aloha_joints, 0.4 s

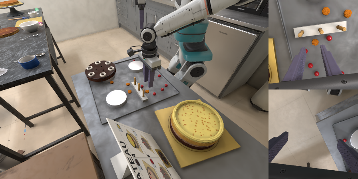R joints 95 16 -79 105 -82 100 -90, 373 -16 218, 0 0 -100, 0 100 0, 128. L joints 1 111 -26 114 -79 60 46, 319 479 87, -1 0 -100, 49 -87 0, 38. Torso joints 355. Base. Camera 332 985 545, 9 -70 -71, -100 -8 -5
[0.023, 1.936, -0.453, 1.997, -1.375, 1.056, 0.800, 0.30, 1.660, 0.285, -1.385, 1.832, -1.433, 1.753, -1.574, 1.00, 0.355, 0.000, 0.000, 0.000]

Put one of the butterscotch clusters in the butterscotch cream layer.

[-0.039, 1.877, -0.410, 1.988, -1.442, 1.046, 0.844, 0.30, 1.659, 0.286, -1.384, 1.832, -1.432, 1.752, -1.575, 1.00, 0.355, 0.000, 0.000, 0.000]
